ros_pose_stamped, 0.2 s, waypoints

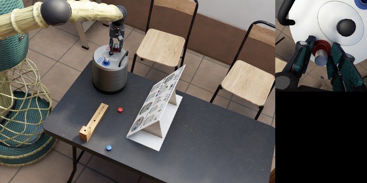R 644 225 246, -1 0 -100, -96 -28 1, 35. Camera 1081 -1120 1535, -13 64 -76, 94 31 10
pose: {position: {x: 0.6439, y: 0.2251, z: 0.2456}, orientation: {x: 0.800, y: -0.600, z: -0.003, w: 0.002}}
gripper: {position: 0.0345}

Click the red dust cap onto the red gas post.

pose: {position: {x: 0.6439, y: 0.2251, z: 0.2455}, orientation: {x: 0.912, y: -0.409, z: -0.002, w: 0.003}}
